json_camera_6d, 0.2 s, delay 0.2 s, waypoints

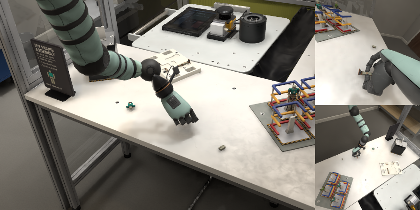R 112 55 1307, 31 59 75, 55 53 -65, 0, tips 16 35 108, 22 55 109, 5 45 63, -12 43 55, -28 40 51. Base. Camera 847, -8 -80 -59
{"arm": {"position": [0.112, 0.055, 1.307], "rotation": [0.776, -0.611, 0.156, 0.547, 0.530, -0.648], "gripper": 0.000, "thumb": [0.016, 0.035, 0.108], "index": [0.022, 0.055, 0.109], "middle": [0.005, 0.045, 0.063], "ring": [-0.012, 0.043, 0.055], "little": [-0.028, 0.040, 0.051]}, "base": [0.000, 0.000, 0.000]}

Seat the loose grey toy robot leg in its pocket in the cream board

{"arm": {"position": [0.113, 0.059, 1.313], "rotation": [0.775, -0.612, 0.156, 0.548, 0.530, -0.647], "gripper": 0.000, "thumb": [0.016, 0.040, 0.105], "index": [0.022, 0.050, 0.106], "middle": [0.005, 0.045, 0.063], "ring": [-0.012, 0.042, 0.056], "little": [-0.027, 0.040, 0.051]}, "base": [0.000, 0.000, 0.000]}
